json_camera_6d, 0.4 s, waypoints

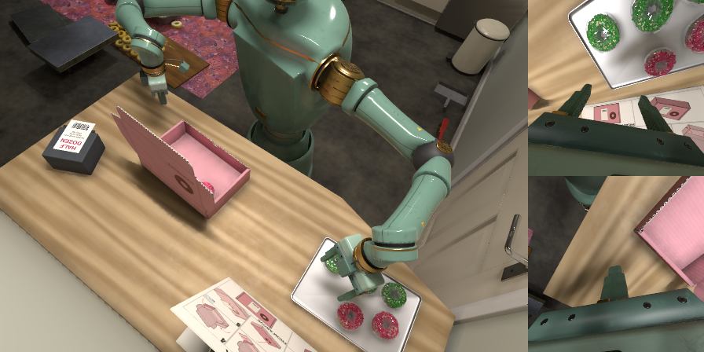R -323 -243 1018, -8 52 85, 27 83 -48, 0. L 166 237 747, -36 55 75, 33 83 -44, 84. Base. Camera 873, 8 -52 -85
{"right": {"position": [-0.323, -0.243, 1.018], "rotation": [0.959, -0.192, 0.206, 0.271, 0.833, -0.482], "gripper": 0.000}, "left": {"position": [0.166, 0.237, 0.747], "rotation": [0.870, -0.092, 0.484, 0.334, 0.832, -0.442], "gripper": 0.084}, "base": [0.000, 0.000, 0.000]}

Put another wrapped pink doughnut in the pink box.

{"right": {"position": [-0.323, -0.243, 1.018], "rotation": [0.960, -0.193, 0.205, 0.270, 0.834, -0.482], "gripper": 0.000}, "left": {"position": [0.225, 0.300, 0.730], "rotation": [0.919, -0.010, 0.395, 0.220, 0.844, -0.489], "gripper": 0.084}, "base": [0.000, 0.000, 0.000]}
